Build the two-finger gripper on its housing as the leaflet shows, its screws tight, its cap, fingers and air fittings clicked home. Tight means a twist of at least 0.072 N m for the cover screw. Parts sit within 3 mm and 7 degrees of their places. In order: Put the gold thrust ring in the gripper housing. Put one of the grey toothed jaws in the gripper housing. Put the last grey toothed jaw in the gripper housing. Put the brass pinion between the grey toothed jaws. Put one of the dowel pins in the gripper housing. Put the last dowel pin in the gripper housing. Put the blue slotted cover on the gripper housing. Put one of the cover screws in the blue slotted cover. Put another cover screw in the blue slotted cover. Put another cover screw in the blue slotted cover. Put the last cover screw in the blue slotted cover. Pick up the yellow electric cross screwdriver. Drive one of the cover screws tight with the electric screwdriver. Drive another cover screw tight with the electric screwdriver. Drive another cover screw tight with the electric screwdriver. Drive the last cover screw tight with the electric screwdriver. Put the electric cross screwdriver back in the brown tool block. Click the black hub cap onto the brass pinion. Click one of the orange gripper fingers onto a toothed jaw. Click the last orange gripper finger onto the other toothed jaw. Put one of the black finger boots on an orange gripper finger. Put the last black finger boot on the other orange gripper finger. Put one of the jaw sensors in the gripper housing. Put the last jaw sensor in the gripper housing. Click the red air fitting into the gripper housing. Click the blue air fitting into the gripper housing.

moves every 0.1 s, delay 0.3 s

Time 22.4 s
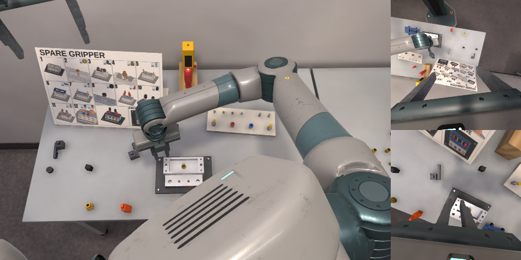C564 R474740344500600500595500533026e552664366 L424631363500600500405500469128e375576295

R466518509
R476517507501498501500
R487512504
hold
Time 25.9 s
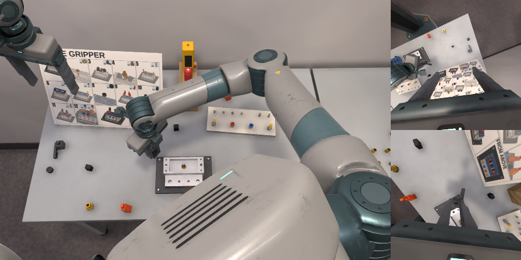C564 R468741346499600500557500582023e549658368 L409670362500600500403500526104e363600291

R543497489500478499500 L481551498501522500500
R543500489500479499500 L481551498501522500493
R541503490500479499500 L481552499501523501500
R538507491500480500500 L481552499500523501494
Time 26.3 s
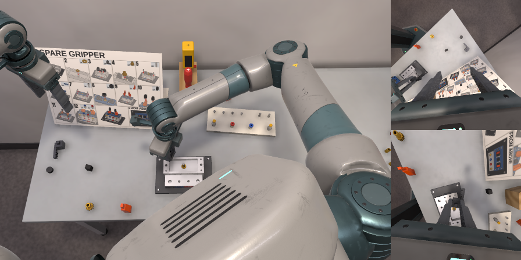C564 R482738343499600500534500594023e561654371 L402688362500600500414500551090e360609288

R529513493500483500500 L481552498500522501500e501524501
R519517495499488500500 L481551498501522500493
R510514497499493499500 L481551499501522500500
L479551499501523500493
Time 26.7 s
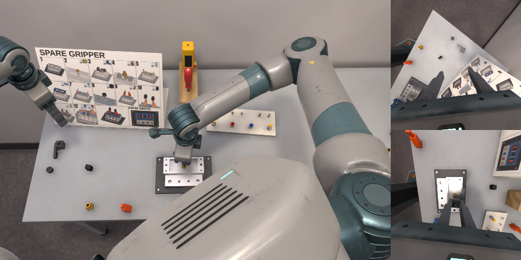C564 R496739340500600501509499600023e572652371 L395707362500600500431500573077e359619287

L479551499501523500500
L480551498501522500493
L482548498501521501500e508525506
L484544498501520501486
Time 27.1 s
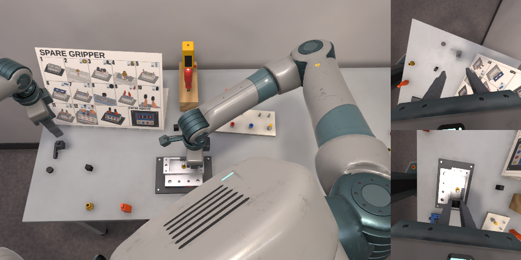C564 R501744339500600500497500600023e576654371 L388725362500600500453500588063e359628287

L487537499501517501500
L489529498500513500500
L494517499500508500500
hold
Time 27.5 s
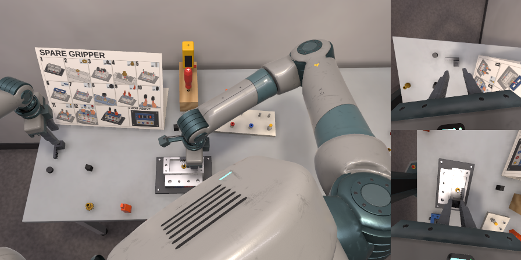C564 R501744339500600500497500600023e576653371 L381743361500600500478500598042e361636287

L500501500501501501500
hold
L501498499
R501499499
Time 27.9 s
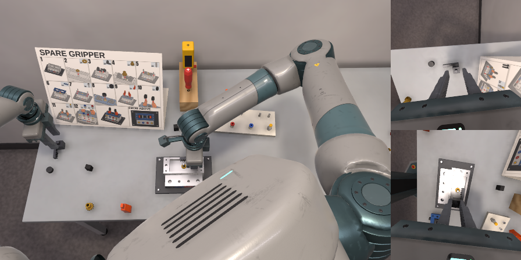C564 R501744339500600500497500600023e576653371 L378751361501600499490501599042e363641288

R501500499
R501502499
R501504499
R501505499
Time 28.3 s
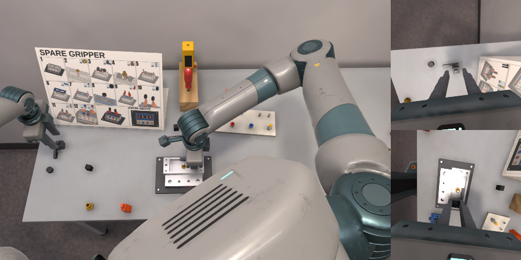C564 R501744339500600500497500600023e576653371 L378751361500600500490500600042e363641288

R501505500
R501505500
R501506500
R502506500
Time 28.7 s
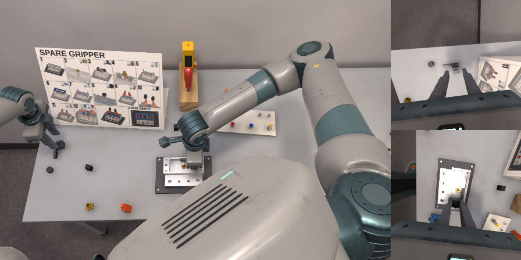C564 R501746339500600500497501600023e576654370 L378751361500600500490500600042e363641288

R502506500
R501506500
R501505499
R501503499
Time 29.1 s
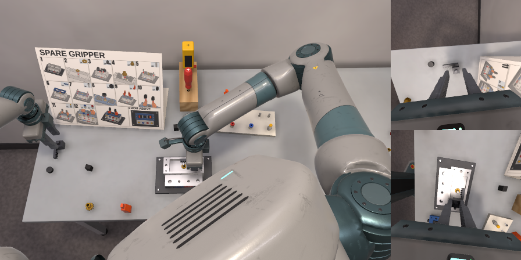C564 R501748339500600500497500600023e576656370 L378751361500600500490500600042e363641288

R501499499
hold
hold
hold
hold
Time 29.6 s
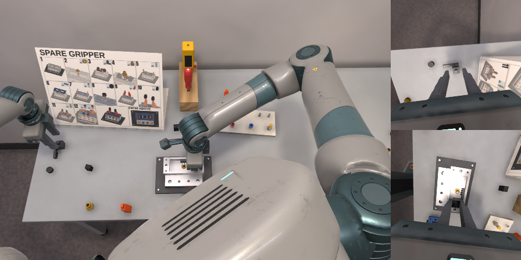C564 R501750339500600500497500600023e576657369 L378751361500600500490500600042e363641288

hold
L502509499
L502519499
L503524499
L502520500
L502511500
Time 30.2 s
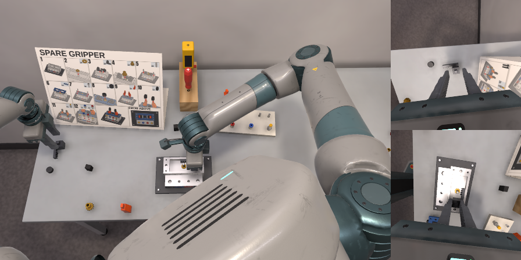C564 R501750339500600500497500600023e576657370 L378752361500600500490500599042e363641288

hold
hold
hold
R501499499501500500510 L500499499500499500473
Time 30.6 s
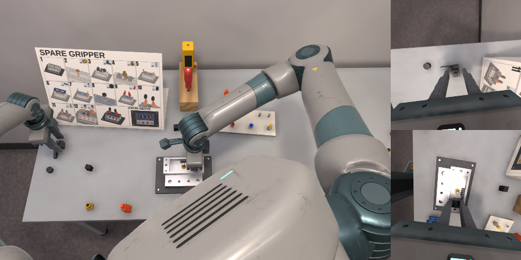C564 R501750339500600500497500600023e576657370 L378759361500600500490500600042e365646289

R501499499500500500509
hold
hold
hold
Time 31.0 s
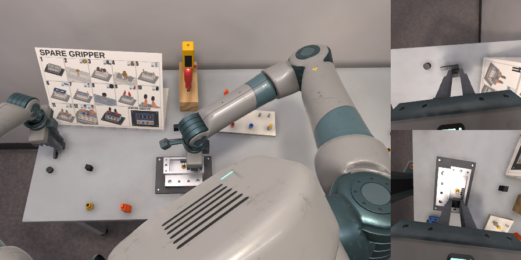C564 R501749339500600500497500600033e576657370 L378759361500600500490500599023e365646289

hold
hold
hold
L502498498
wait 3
R502492499 L510488497500496500500
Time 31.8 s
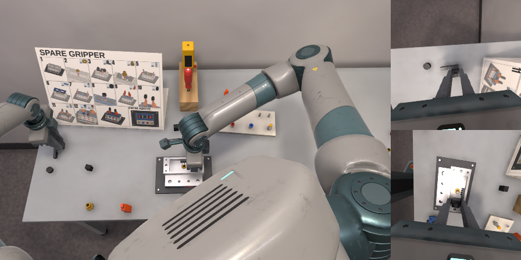C564 R501749339500600500497500600032e576657370 L378759361500600500489500599023e365646289

R503484500 L520478495500491500500
R510473505 L535472492500485500500
R520468512 L547473489500481500500e499486505
R534470523 L554477487500478500500
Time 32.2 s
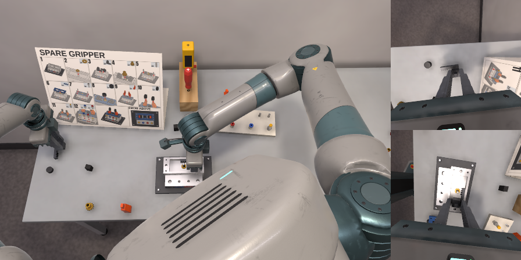C564 R501748339500600500497500600032e576656370 L379758361500600500487500599023e365646289

R544477530 L558480487500477500500
R550486535 L559483487499477499500
R552492536e557477489 L559485486499477499500
R552497536e554480486 L559486486500477499500
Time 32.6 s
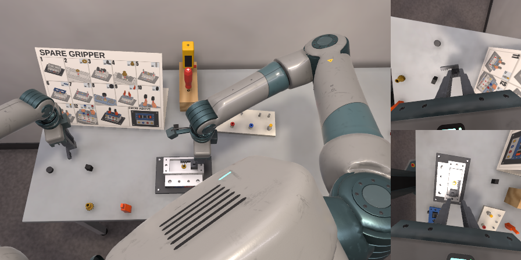C564 R508738344500600500497500600032e583649371 L395749357500600501465499594023e363641289

R553500537501500500500e551480484 L559488486500477500500
R552502536 L558489486500477500500
R552504537 L559489486500477500500e520507523
R552506537 L559490486500476499500e521507523
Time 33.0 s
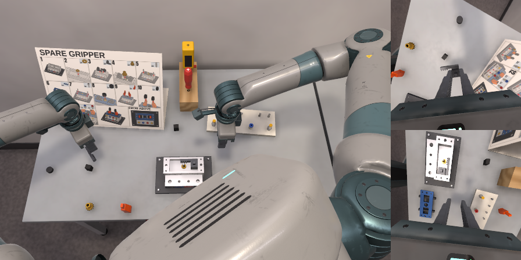C564 R525736357500600499497501600032e603641368 L415744353500600501440499580023e365641292

R552508536 L559490486500477499500
R551510536 L559492486499477499500
R550512535 L558492486499477500500
R549515534 L558494486500477500500
